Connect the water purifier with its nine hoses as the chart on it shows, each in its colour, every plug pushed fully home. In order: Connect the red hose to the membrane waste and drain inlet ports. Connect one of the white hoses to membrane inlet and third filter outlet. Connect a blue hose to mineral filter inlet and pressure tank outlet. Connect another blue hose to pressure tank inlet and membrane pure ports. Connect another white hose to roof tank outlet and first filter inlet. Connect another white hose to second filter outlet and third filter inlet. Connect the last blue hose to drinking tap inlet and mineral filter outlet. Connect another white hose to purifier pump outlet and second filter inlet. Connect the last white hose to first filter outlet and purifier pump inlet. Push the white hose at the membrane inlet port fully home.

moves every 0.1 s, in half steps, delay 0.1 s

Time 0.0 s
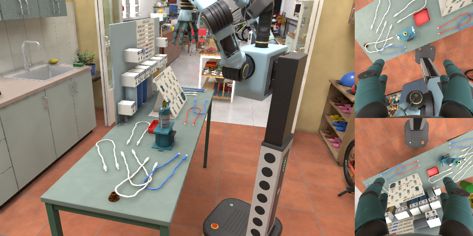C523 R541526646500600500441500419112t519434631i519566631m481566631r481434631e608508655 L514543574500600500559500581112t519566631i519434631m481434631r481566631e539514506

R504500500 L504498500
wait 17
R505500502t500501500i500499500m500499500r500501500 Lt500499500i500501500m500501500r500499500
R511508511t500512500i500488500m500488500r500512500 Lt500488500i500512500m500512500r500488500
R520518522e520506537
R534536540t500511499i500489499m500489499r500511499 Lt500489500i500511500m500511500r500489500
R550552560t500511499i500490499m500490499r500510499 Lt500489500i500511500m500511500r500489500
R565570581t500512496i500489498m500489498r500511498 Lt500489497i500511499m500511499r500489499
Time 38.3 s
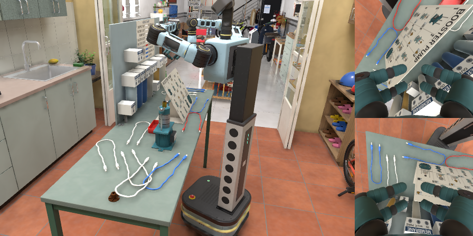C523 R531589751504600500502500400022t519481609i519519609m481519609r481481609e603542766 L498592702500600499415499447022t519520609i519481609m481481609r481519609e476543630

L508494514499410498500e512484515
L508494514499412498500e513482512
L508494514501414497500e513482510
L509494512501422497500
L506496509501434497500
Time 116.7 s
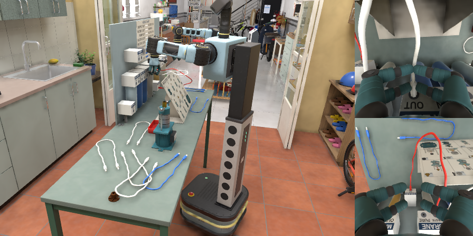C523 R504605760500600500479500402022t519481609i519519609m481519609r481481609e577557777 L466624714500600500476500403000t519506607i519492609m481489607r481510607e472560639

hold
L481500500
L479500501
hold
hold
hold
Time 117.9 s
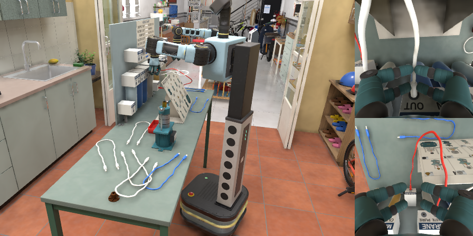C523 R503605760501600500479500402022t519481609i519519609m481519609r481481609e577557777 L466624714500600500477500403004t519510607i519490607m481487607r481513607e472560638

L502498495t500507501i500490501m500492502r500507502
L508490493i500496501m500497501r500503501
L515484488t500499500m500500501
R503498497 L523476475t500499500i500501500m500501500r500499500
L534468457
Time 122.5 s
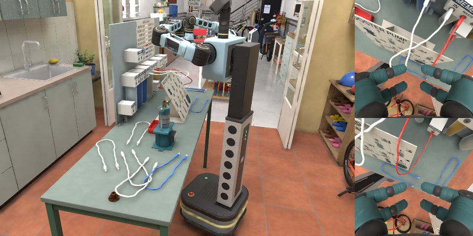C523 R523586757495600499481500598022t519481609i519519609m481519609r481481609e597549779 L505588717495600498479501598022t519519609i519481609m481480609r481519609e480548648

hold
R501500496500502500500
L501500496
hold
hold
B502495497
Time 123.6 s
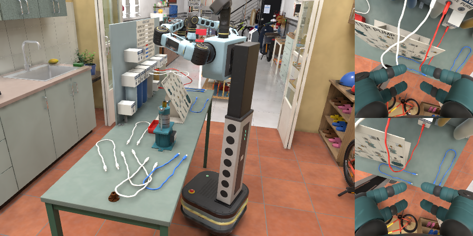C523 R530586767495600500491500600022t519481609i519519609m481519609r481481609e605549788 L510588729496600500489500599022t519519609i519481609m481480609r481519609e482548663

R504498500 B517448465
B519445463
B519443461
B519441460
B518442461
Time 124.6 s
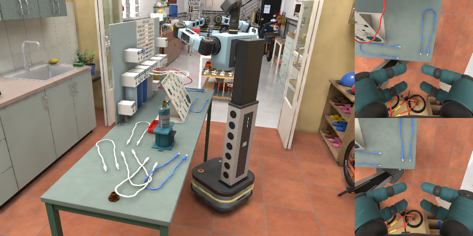C523 R584586835495600500518501598022t519481609i519519609m481519609r481481609e660549833 L555588803495600500515500599022t519519609i519481609m481480609r481519609e508548744

B507479486
B504489493
hold
hold
hold
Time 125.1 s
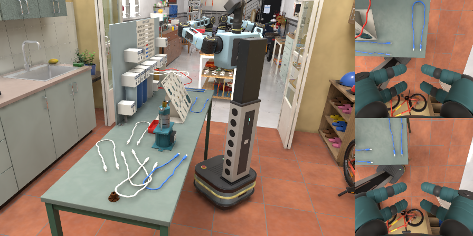C523 R595586844495600501522501598022t519481609i519519609m481519609r481481609e670549839 L564588814495600501520500598022t519519609i519481609m481480609r481519609e515548757

hold
hold
L503512500
R499500498 L500528497
L496554495
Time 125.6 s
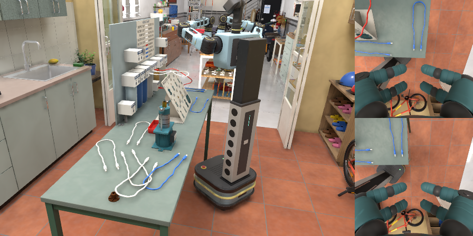C523 R594586844495600501522501597022t519481609i519519609m481519609r481481609e671549839 L564589814495600501520500598022t519519609i519481609m481480609r481519609e515549758

R495500497 L496580495
L497608497500502500500
L500632497e491556505
L500646497
L499652496
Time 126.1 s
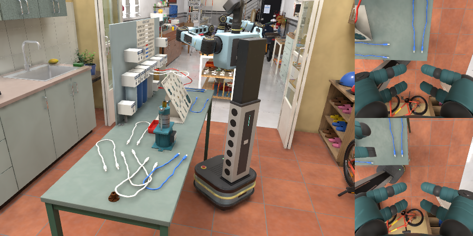C523 R594586844495600501522500598022t519481609i519519609m481519609r481481609e670549839 L563607813495600500520501598022t519519609i519481609m481480609r481519609e513557758

L499654496503502500500
L497654497
L497648497e508564504
L499634496502502499500
L499612496
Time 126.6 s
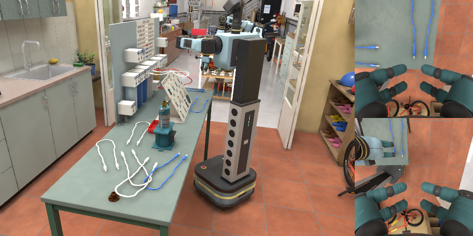C523 R594586844495600501522500598022t519481609i519519609m481519609r481481609e670550839 L563640814495600500521501598022t519519609i519481609m481480609r481519609e513572759

L499586496503502500500
L499558498
L499534498
hold
L500506497500500500500
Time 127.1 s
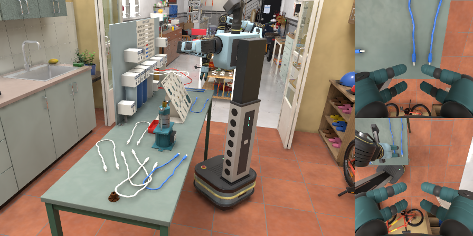C523 R594586844495600501522500598022t519481609i519519609m481519609r481481609e670550839 L563658813495600501522500598022t519519609i519481609m481480609r481519609e515580760

hold
hold
hold
L492512499502500499500
L486530501
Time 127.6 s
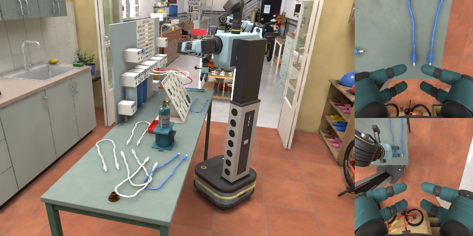C523 R594586844495600501522500598022t519481609i519519609m481519609r481481609e670550839 L563659813495600501522500597022t519519609i519481609m481480609r481519609e516581760

L474556503500500497500
L467578504501500494500
L464590504501498494500
L468590503501498494500
L480582501
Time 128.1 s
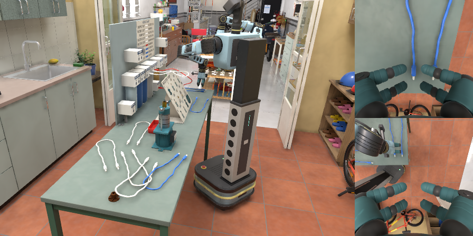C523 R594586844495600501522500598022t519481609i519519609m481519609r481481609e670550839 L557673815498600500522500598022t519519609i519481609m481480609r481519609e516587758

L492570499
L497552497e521522501
L500534497t500495500i500505500m500505500r500495500
hold
L499514496t500495500i500505500
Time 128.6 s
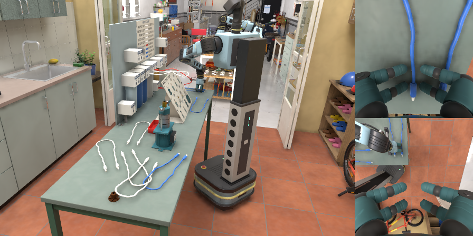C523 R594586844495600501522500598022t519481609i519519609m481519609r481481609e670549839 L556684815499600500521500598017t519516609i519483609m481483608r481517608e520594757

R497500500500502500500 Lt500496501i500504501m500504501r500496501
Lt500496501i500504501m500504501r500496501
Lt500496501i500504501
Lt500496501i500504501m500498501r500502501
Lt500496501i500504501
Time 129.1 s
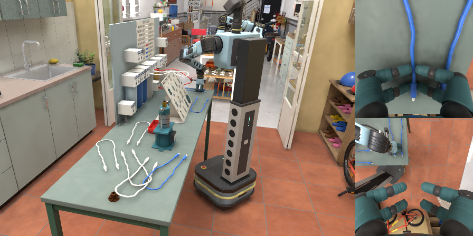C523 R594586844495600501523500597022t519481609i519519609m481519609r481481609e670549839 L556685816499600501521499598003t519509608i519490608m481487607r481512608e520594758

Lt500496501i500504501
Lt500499499i500503498m500503499r500497499
Lt500494495i500511492m500512493r500488493
Lt500489490i500517484m500519485r500481485
Lt500488489i500518483m500519484r500481484
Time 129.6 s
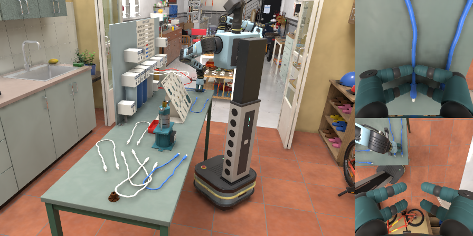C523 R594586844495600501523500597022t519481609i519519609m481519609r481481609e670549839 L556685816499600501521499598000t518508607i519492607m481488606r481511606e520594758

Lt500488490m500518485r500482485
L498506494i500517485
L498498494
R497500497 L495488491
R492504494 L488476482
R484512490 L480466470i500517484
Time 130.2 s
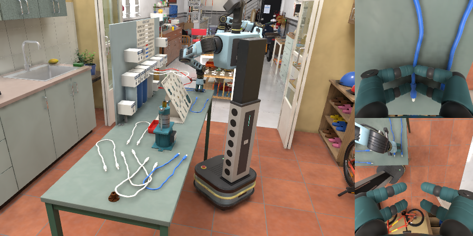C523 R594586844495600501523500597022t519481609i519519609m481519609r481481609e670549839 L555684815499600500521500598000t518507607i519493607m481489606r481510606e520594757

R469528484 L464462449
R449546479 L450466432
R423568472500498500500 L435474414
R407586468 L427484405
R401602465501498502500 L430490405
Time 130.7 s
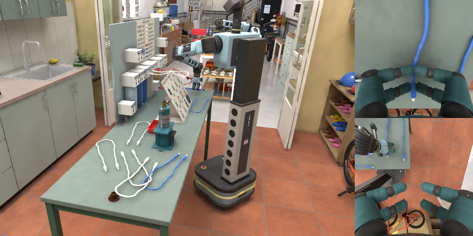C523 R584595841496600501523500597022t519481609i519519609m481519609r481481609e663550841 L546677803499600501521499598000t518507607i519493607m481488606r481510607e507588749

R407614462e412528513 L439492416e446476431
R426628463e422536509 L454494434e461480446
R445638465e435544506 L468496454e475484463
R468648467e453558505 L484498474
R483654470e464562504
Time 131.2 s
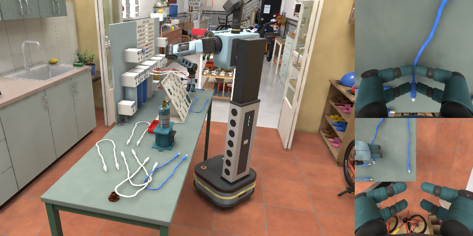C523 R566621834496600501522500598022t519481609i519519609m481519609r481481609e645556844 L535676788499600501521499598000t518507607i519493607m481488606r481510607e495584735

R492652471e470564501
R497642474e472564497
R499620477e476554496
R499596480501498502500
R500564487
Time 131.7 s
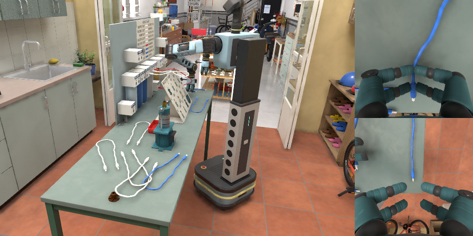C523 R564651829496600501522500598022t519481609i519519609m481519609r481481609e638569844 L534676787499600501521500598000t518507607i519493607m481488606r481510607e495583734

R501538492
R502518496
hold
hold
hold
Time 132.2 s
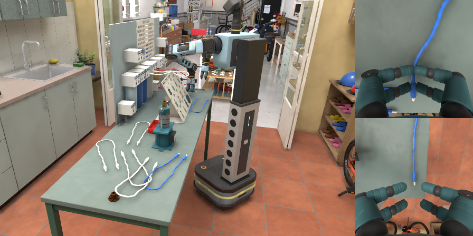C523 R564658827495600501521500598022t519481609i519519609m481519609r481481609e635573843 L534676787499600501521500598000t518507607i519493607m481488606r481510607e495584733

R494514499
R488532502500498500500
R478558502499496498500
R473578504499494496500
R471590503499494496500
R474592503e450550471
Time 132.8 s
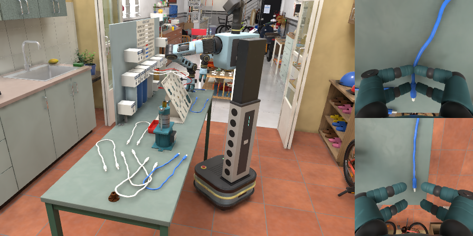C523 R561667828497600500520500598022t519481609i519519609m481519609r481481609e631578841 L534676787499600501521500598000t518507607i519493607m481488606r481510607e495584734

R484584503502496499500
R493572501
R499552498
R502534499 L502498499
R502516499
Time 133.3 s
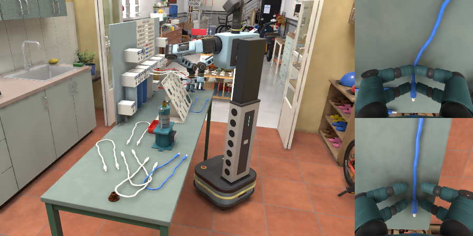C523 R557684829499600500517500599022t519481609i519519609m481519609r481481608e622588835 L534676787499600501521500598000t518507607i519493607m481488606r481510607e495583734

Rt500504501i500495501m500496501r500504501
Rt500504501i500496501
R503512500t500504501i500496501
Rt500504501i500496501m500496502r500504502
Rt500504501i500496501
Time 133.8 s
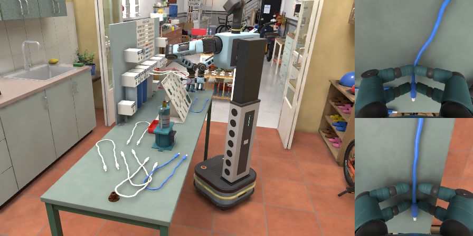C523 R557685828499600501517500599013t519486608i519515608m481515608r481485607e622589835 L534676787499600501521499598000t518507607i519493607m481488606r481510607e495583734

Rt500504501i500496501m500497502r500503502
Rt500504501i500496501m500502502r500498502
Rt500504501i500496501m500502501
Rt500504501i500496501
Rt500499500i500500501m500501501r500499501
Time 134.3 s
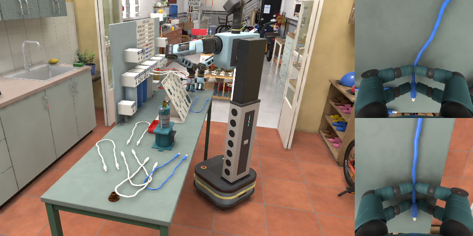C523 R557684828499600501517500599001t519492608i519509608m481513608r481487608e622589835 L534676787499600501521499598000t518507607i519493607m481488606r481510607e495583734

Rt500504497i500492495m500492496r500508496
Rt500509492i500485487m500484489r500515489
Rt500513488i500481481m500480483r500520483
R504510499t500513489i500482482m500481484r500518484
R504508499t500512490i500482484m500482485r500518485
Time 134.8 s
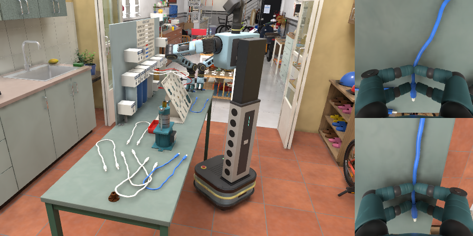C523 R557685829498600501517500599000t519493607i519507607m481511606r481489606e622589835 L534676787499600501521500598000t518507607i519493607m481488606r481510607e495583734

R504496499 L502498499
R504482499 L502494499
R504454499 L502482499
R503424497t500511491i500484485m500484486r500517486 L502464499
R503404497t500509493i500486489m500486490r500514490e518446522 L503442497
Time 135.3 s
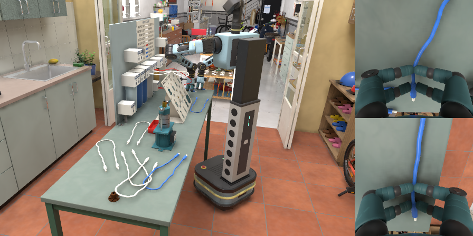C523 R557682829499600501517500599000t519493607i519507607m481511607r481489607e623587836 L534675787499600501521500598000t518507607i519493607m481488606r481510607e494583733

R503396497t500511492i500485487m500485488r500516488e519440520 L502424499
R502396499t500512490i500483484m500483485r500517485 L502418499
R502404499i500482483m500482483r500518483 L500420500
R503424500t500512489 L500436500
R503444500 L502454499
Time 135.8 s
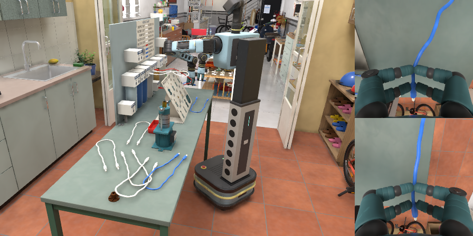C523 R558662828498600501517499599000t519493607i519507607m481511607r481489607e628576841 L534660787499600501521499598000t518507607i519493607m481488607r481510607e492576730

R502468499 L502474499
Rt500512490i500483484m500483485r500517485 L502488499
Rt500509493i500487489m500487489r500514489
Rt500507496i500490493m500490493r500510493
Rt500506496i500492494m500492494r500508494
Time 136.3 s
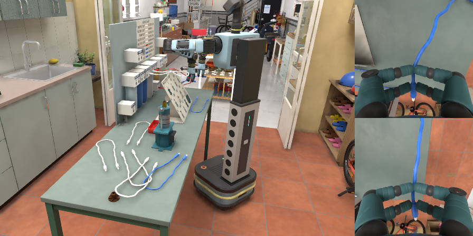C523 R558655829499600501517500599000t519493607i519507607m481511607r481489607e629573841 L534654787499600501521499598000t518507607i519493607m481488607r481510607e491573730

Ri500491494r500509494
R503504497m500491494
R502512496
R501530494
R500552490
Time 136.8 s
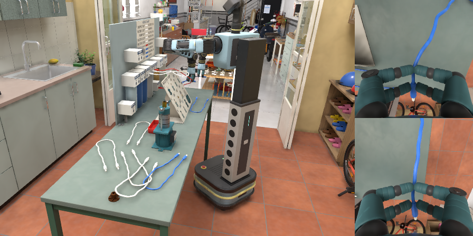C523 R558655828499600501517500599000t519493608i519508608m481511608r481489608e629573841 L534654787499600501521500598000t518507607i519493607m481488607r481510607e491573730

R498576488498500501500e480538488
R498598488500500503500t500507495i500490492m500490493r500510493e479548484
R500602490501500504500t500508494i500488490m500488491r500512491e479552481
R502596493501500507500t500510493i500486488m500486489r500514489e485554481
R502576496t500511491i500484486m500484487r500516487e490542485
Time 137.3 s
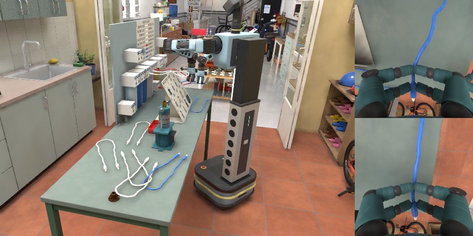C523 R557672827498600500517500599000t519493608i519508608m481511608r481489608e625581839 L534654787499600501521500598000t518507607i519493607m481488607r481510607e491573730

R503552497502500506500t500512490i500483484m500482485r500518485
R502528499t500510491i500485486m500484487r500516487
R502512499t500502496i500494494m500493494r500507494
Rt500491500i500507500m500504500r500496500
Rt500488501i500512501m500508501r500492501
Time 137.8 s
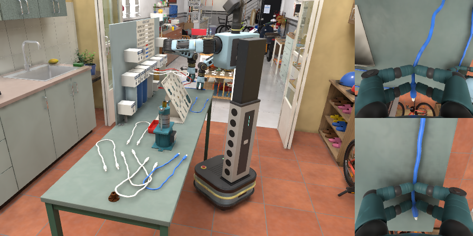C523 R557683826496600501517500599000t519493608i519508608m481511608r481489608e624587836 L534654787499600501521500598000t518507607i519493607m481488607r481510607e491573730

Rt500488502i500513502m500508502r500491502
Rt500494501i500508501m500506501
Rt500499500i500503500m500503500r500497500
Rm500501500
Ri500499500r500501500
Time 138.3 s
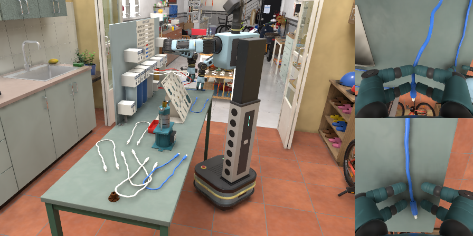C523 R557683826495600501517500599023t519481609i519520609m481520609r481480609e624587836 L534654787499600501521500598000t518507607i519493607m481488606r481510607e491573730

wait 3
R502494499
R503486497
R506468498
R513448497
R520426496
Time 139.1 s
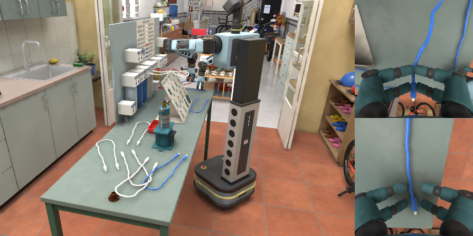C523 R557680826495600501517500599022t519481609i519519609m481520609r481481609e625586837 L534655787499600501521500598000t518507607i519493607m481488606r481510607e491573730

R527410496
R531408493e542446523
R531414493e535450518
R526432494e529458513
R517456496
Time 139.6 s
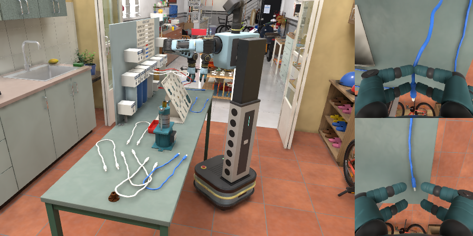C523 R563662825494600501517500599022t519481609i519519609m481520609r481481609e633576842 L534654787499600501521500598000t518507607i519493607m481488606r481510607e491573730

R510476497
hold
hold
hold
R496512498499498498500
R490530498499494498500
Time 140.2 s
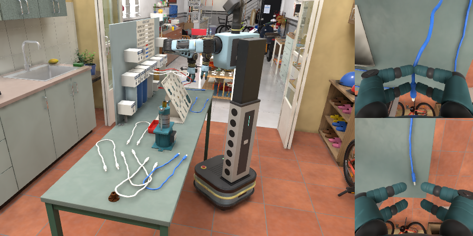C523 R564658825495600501517500599022t519481609i519519609m481520609r481481609e635573843 L534654787499600501521500598000t518507607i519493607m481488606r481510607e491573730

R482560497499488496500
R476582496499482496500
R475594497499482496500
R479594496500484497500
R487586497e463546474
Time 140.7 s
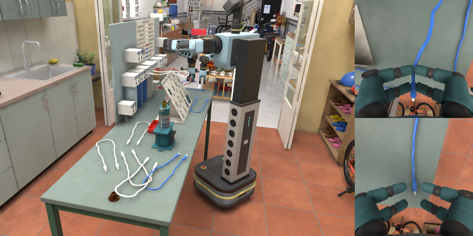C523 R560670825499600499508501600022t519481609i519519609m481520609r481481609e628580840 L534654787499600501521500598000t518507607i519493607m481488606r481510607e491573730

R495572497501494502500
R499552498
R502534499
hold
R503512497m500500501
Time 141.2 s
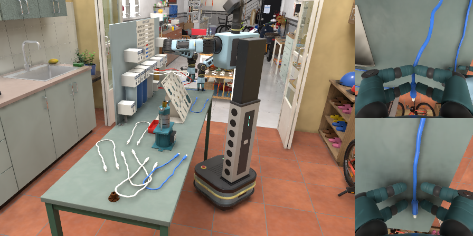C523 R558684825499600499504501600022t519481609i519519609m481519608r481481609e623588836 L534654787499600501521500598000t518507607i519493606m481488606r481510607e491573730

Rt500504501i500496501m500496501r500504501
hold
R503512500t500504501i500496501r500504501
Rt500504501i500496501m500496501r500504501
Rt500504501i500496501
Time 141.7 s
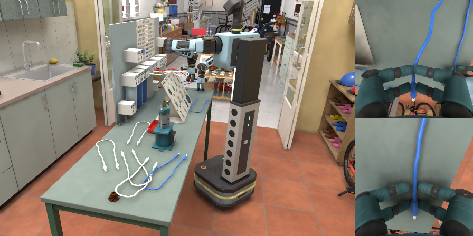C523 R558685824499600499503501600012t519486608i519514608m481515607r481486608e622588835 L534654787499600501521500598000t518507607i519493606m481488606r481510607e491573730

Rt500504501i500496501m500497502r500503502
Rt500504501i500496501m500502502r500498502
Rt500504501i500496501
Rt500504501i500496501
Rt500500501i500500501m500501501r500500501
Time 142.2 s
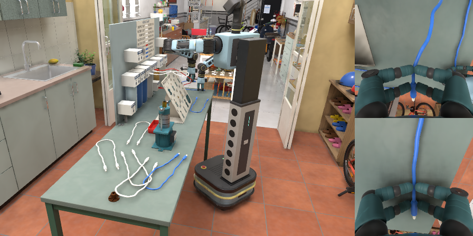C523 R558684824498600499503501600001t519492609i519509608m481514608r481487608e622588835 L534654787499600501521499598000t518507607i519493606m481488606r481510607e491573730

Rt500505497i500492495m500492496r500508496
Rt500510491i500485487m500484488r500516488
Rt500513488i500480481m500480483r500520483
Ri500481483m500481484
Rt500512490i500482484m500482485r500518485
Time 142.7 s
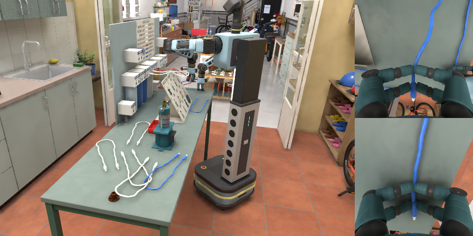C523 R558685824499600499503501600000t519493607i519507607m481511606r481490606e622589835 L534654787499600501521499598000t518507607i519493606m481488606r481510607e491573730

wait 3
R504502499
R504490499
R504468499
R503438500
R502414499r500518484
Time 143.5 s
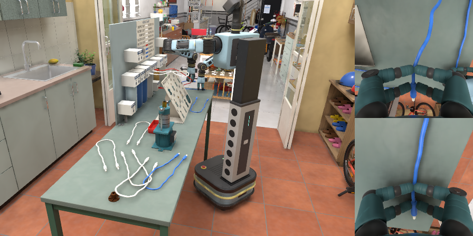C523 R558681825499600499503501600000t519493607i519507607m481511607r481489607e624586837 L534655787499600501521500598000t518507607i519493606m481488607r481510607e491573730

R502398499e516444520
R502396499e511442517
R502398499
R503414500
R503434500
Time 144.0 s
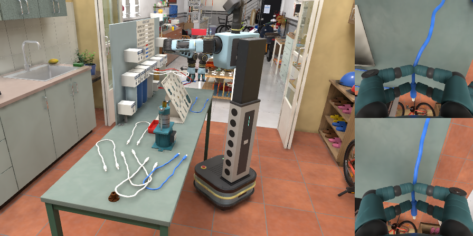C523 R558661825498600500504500600000t519493607i519507607m481511607r481489607e627576840 L534654787499600501521500598000t518507607i519493606m481488607r481510607e491573730

R502456499
hold
hold
hold
R502498499
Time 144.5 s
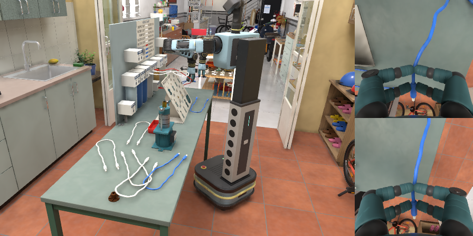C523 R558654825499600499504501600000t519493607i519507607m481511607r481489607e629572841 L534654787499600501521500598000t518507607i519493606m481488607r481510607e491573730

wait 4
R503500500
hold
hold
hold
R502484499 L499486498
R502466499500498500500 L496470501500498500500
R502438499502496499500 L491442502
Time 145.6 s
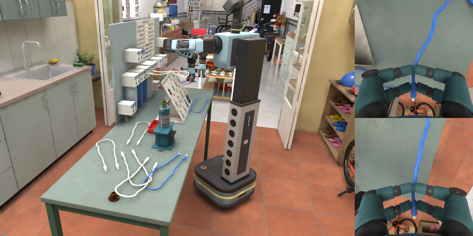C523 R558654825499600499504501600000t519493607i519507607m481511607r481489607e629572841 L534654787499600501521500598000t518507607i519493606m481488607r481510607e491573729

R503412497502494499500e508456504 L487418503500496500500e498482491
R503386497500492500500e513444503 L480392504500492500500e492450481
R502370499500486500500 L477376503500488500500e493440475
R501372504499474498500 L477374506500478500500e497440484
R501386507500462497500 L484386508499466498500e500450487
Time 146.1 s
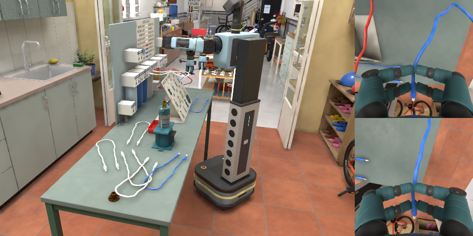C523 R558635825499600500498500600000t519493607i519507607m481511607r481489607e632563842 L530636788499600501517499599000t518507607i519493606m481488607r481510607e489565725

R503410513500444497500 L488408510499450498500
R503434516500430497500 L493430511499436498500
R504452520500420497500 L502450512497424500500t500488490
R503462523500414497500 L505462512498418501500
R503468523502410496500e499492498 L507470512500414500500
